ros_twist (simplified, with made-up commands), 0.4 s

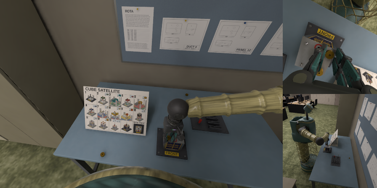R 473 -24 139, 0 0 -100, -29 96 0, 27. Base. Camera 129 24 748, 70 22 -68, 30 -95 0

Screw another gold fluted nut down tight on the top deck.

twist: {linear: {x: 0.001, y: -0.002, z: 0.000}, angular: {x: 0.00, y: 0.00, z: 0.06}}
gripper: {position: 0.012}
cmd_vel: {linear: {x: 0.000, y: 0.000}, angular: {z: 0.000}}
